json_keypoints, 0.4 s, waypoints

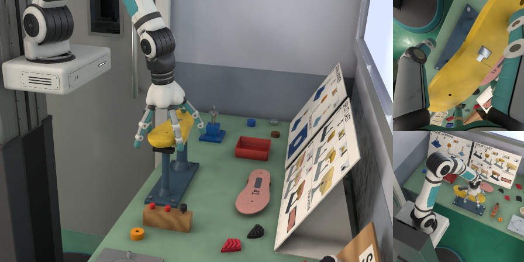R 481 -125 1025, 11 10 -99, 93 -37 7, 155, tips 0 -78 149, 112 -36 129, 51 71 148, -54 74 146, -99 -32 140. Base. Camera 826 -1287 1521, -21 90 -37, 97 24 3
{"arm": {"points": [467.2, -138.0, 1144.0, 399.7, -93.0, 1019.7, 561.7, -157.8, 1031.3], "thumb": [0.0, -77.6, 149.1], "index": [112.0, -36.1, 129.1], "middle": [51.3, 70.6, 148.2], "ring": [-53.6, 74.0, 146.1], "little": [-98.8, -31.9, 139.7]}, "base": [0.0, 0.0, 0.000]}

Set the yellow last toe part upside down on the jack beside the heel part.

{"arm": {"points": [466.7, -139.4, 1155.1, 397.9, -93.6, 1030.6, 562.9, -159.7, 1042.5], "thumb": [0.0, -90.4, 146.3], "index": [111.3, -36.3, 129.9], "middle": [53.0, 73.2, 146.4], "ring": [-53.5, 74.0, 146.5], "little": [-99.2, -32.1, 139.5]}, "base": [0.0, 0.1, 0.000]}
